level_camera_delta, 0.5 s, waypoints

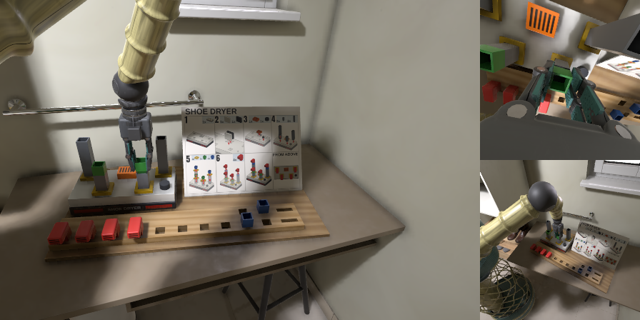R -266 462 745, 0 100 1, 98 0 18, 31. Camera 633, 3 51 86, 100 -6 0

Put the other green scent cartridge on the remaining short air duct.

R500500500500499500494
